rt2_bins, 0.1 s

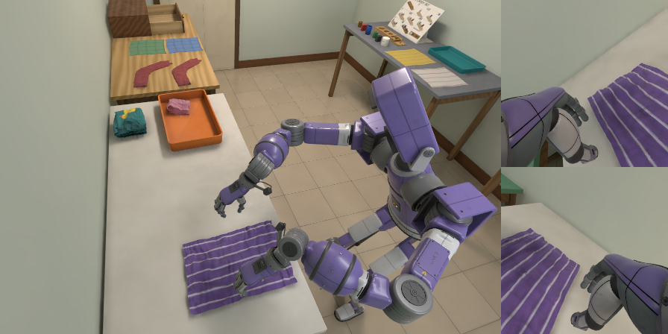R 656 -125 139, -1 0 -100, 100 2 -1, 44, tips 15 17 125, 21 76 125, 4 77 125, -12 76 122. L 660 143 139, -1 0 -100, -100 -2 1, 44, tips 15 -17 124, 21 -76 125, 4 -76 126, -13 -77 121. Base. Camera 819 504 1034, -24 -66 -71, -96 28 5

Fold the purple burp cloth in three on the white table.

0 134 131 121 128 128 128 137 128 128 128 128 128 128 128 128 128 128 128 128 135 125 121 127 127 130 138 128 128 128 128 128 128 128 128 128 128 128 128 128 128 128
